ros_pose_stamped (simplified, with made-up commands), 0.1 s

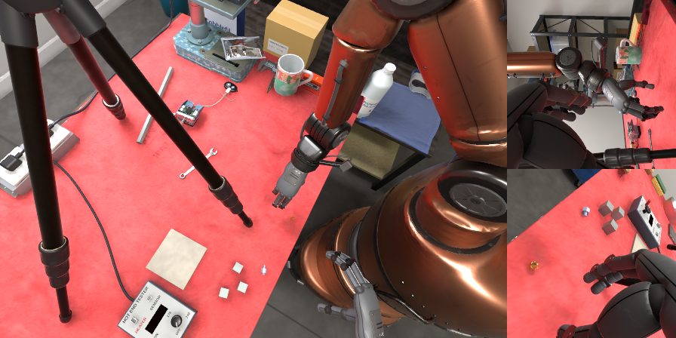R 106 -434 830, -8 -7 -99, 99 -9 -7, 47, tips 13 12 104, 20 73 106, 5 70 105, -9 34 55. L 267 -288 955, -14 -71 -69, 89 22 -41, 81, tips 13 10 103, 18 -89 104, 3 -89 105, -11 -90 102. Camera 358 -435 1466, -38 -15 -91, -49 87 6
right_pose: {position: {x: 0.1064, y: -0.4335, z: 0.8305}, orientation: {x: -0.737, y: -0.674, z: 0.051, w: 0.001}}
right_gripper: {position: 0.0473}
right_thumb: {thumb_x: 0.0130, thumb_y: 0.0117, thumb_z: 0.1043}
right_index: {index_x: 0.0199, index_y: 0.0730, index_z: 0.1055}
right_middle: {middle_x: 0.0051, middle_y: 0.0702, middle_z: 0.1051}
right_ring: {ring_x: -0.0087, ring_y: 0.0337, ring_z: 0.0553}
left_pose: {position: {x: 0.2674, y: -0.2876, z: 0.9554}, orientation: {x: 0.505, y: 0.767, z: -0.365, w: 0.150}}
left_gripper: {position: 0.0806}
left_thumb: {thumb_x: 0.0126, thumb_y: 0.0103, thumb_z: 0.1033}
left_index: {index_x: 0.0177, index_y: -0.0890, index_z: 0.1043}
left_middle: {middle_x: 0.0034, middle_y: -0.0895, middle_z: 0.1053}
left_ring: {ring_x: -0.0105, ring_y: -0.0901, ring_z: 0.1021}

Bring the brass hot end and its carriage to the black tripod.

right_pose: {position: {x: 0.0882, y: -0.4759, z: 0.8454}, orientation: {x: -0.817, y: -0.573, z: 0.060, w: -0.035}}
right_gripper: {position: 0.0336}
right_thumb: {thumb_x: 0.0129, thumb_y: 0.0162, thumb_z: 0.1043}
right_index: {index_x: 0.0199, index_y: 0.0622, index_z: 0.1055}
right_middle: {middle_x: 0.0051, middle_y: 0.0620, middle_z: 0.1050}
right_ring: {ring_x: -0.0087, ring_y: 0.0337, ring_z: 0.0554}
left_pose: {position: {x: 0.2675, y: -0.2877, z: 0.9553}, orientation: {x: 0.505, y: 0.767, z: -0.365, w: 0.150}}
